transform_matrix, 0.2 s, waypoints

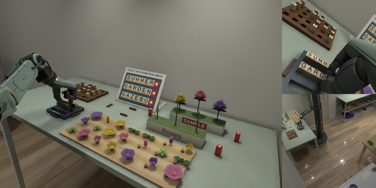R 198 338 44, 2 3 -100, 77 64 3, 2, tips 20 41 148, 21 71 150, 9 54 76, -14 52 68. Camera 351 -544 445, 22 90 -38, 97 -23 3
matrix: -0.636 0.771 0.017 0.198 0.771 0.636 0.028 0.338 0.011 0.031 -0.999 0.044; gripper: 0.002; thumb: 0.020 0.041 0.148; index: 0.021 0.071 0.150; middle: 0.009 0.054 0.076; ring: -0.014 0.052 0.068

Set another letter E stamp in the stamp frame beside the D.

matrix: -0.636 0.771 0.017 0.198 0.771 0.636 0.029 0.338 0.011 0.032 -0.999 0.041; gripper: 0.000; thumb: 0.021 0.047 0.146; index: 0.022 0.065 0.148; middle: 0.008 0.053 0.077; ring: -0.014 0.051 0.068
